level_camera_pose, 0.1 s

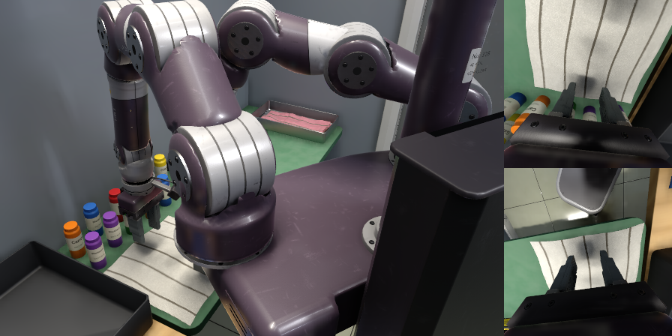R -87 642 637, 0 100 0, -46 0 -89, 45. L -236 641 723, -1 100 0, -46 0 -89, 45. Base. Camera 706, 1 54 84, 100 -2 0
R478661409500600500454500411045 L441660431499600500454500411045 B500500500

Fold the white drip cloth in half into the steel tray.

L441661431
